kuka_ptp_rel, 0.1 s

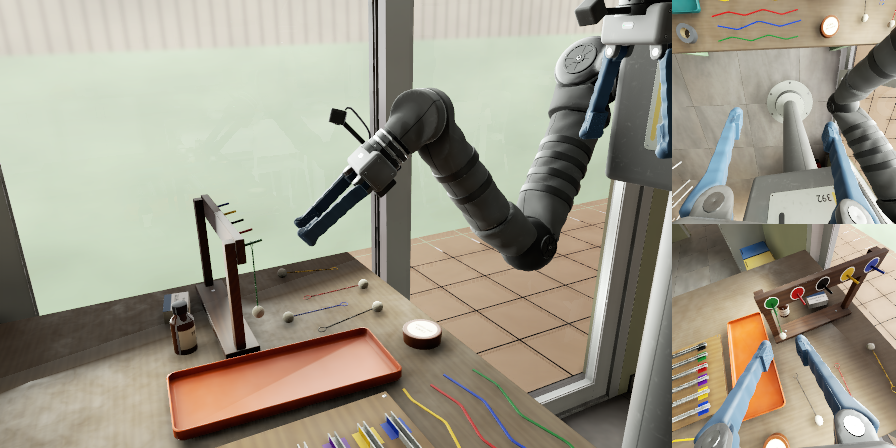R joints 33 -9 6 113 117 117 145, 651 -310 193, 69 -29 -66, -39 -92 0, 37. L joints 118 20 -85 116 -96 111 -140, 340 6 337, 0 0 -100, -35 -94 0, 124. Camera 1022 368 470, -50 -80 -33, -84 54 -4

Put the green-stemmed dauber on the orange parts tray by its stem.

R: PTP_REL {A1 0.01, A2 -0.04, A3 0.03, A4 -0.02, A5 0.01, A6 -0.06, A7 -0.01}
